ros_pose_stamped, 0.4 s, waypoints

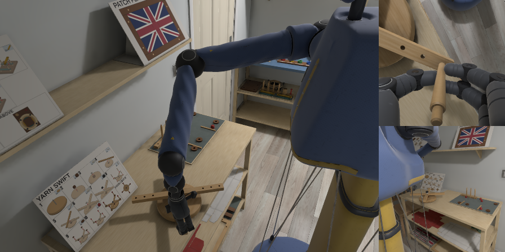R 554 338 115, -2 -4 -100, -71 71 -1, 4, tips 0 -15 159, 15 12 160, -15 9 160. Base. Camera 282 994 1112, 25 -78 -58, -96 -28 -4
pose: {position: {x: 0.5544, y: 0.3378, z: 0.1152}, orientation: {x: 0.383, y: -0.923, z: 0.014, w: 0.016}}
gripper: {position: 0.0035}
thumb: {thumb_x: 0.0000, thumb_y: -0.0154, thumb_z: 0.1589}
index: {index_x: 0.0152, index_y: 0.0124, index_z: 0.1603}
middle: {middle_x: -0.0152, middle_y: 0.0089, middle_z: 0.1595}
base: {forward: 0.0000, left: 0.0000, turn_left: 0.000}

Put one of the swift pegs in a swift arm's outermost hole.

pose: {position: {x: 0.5541, y: 0.3380, z: 0.1095}, orientation: {x: 0.383, y: -0.924, z: 0.011, w: 0.011}}
gripper: {position: 0.0003}
thumb: {thumb_x: 0.0000, thumb_y: -0.0136, thumb_z: 0.1575}
index: {index_x: 0.0152, index_y: 0.0083, index_z: 0.1580}
middle: {middle_x: -0.0152, middle_y: 0.0097, middle_z: 0.1603}
base: {forward: 0.0003, left: 0.0006, turn_left: 0.001}
